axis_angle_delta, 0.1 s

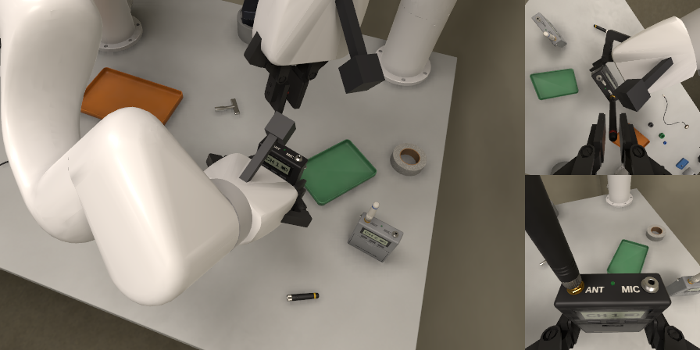R 484 92 150, -72 32 -62, 45 89 -6, 64. L 445 96 291, 19 -16 -97, 53 -81 24, 17. Camera 764 108 617, -52 -6 -85, -14 99 2

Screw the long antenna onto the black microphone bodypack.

right position: 0.0 0.0 0.0; gripper: 5.5
left position: 0.0 0.0 0.1; rotation: -0.18 0.17 0.97 28.9
